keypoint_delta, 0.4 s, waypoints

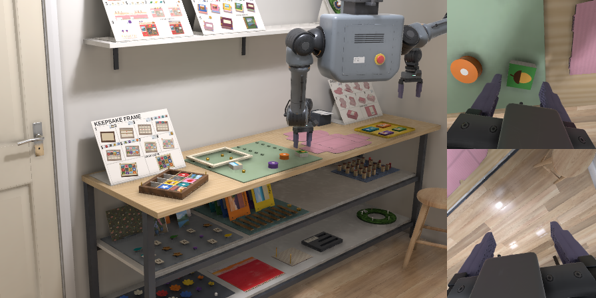R 975 604 3076, 0 100 0, 96 0 28, 94. L 412 843 2951, 0 100 0, 92 0 40, 65. Base. Camera 908, 0 28 96, 100 -1 0

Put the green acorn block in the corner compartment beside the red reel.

R500500500 L499519500501501500501501500 B500500500
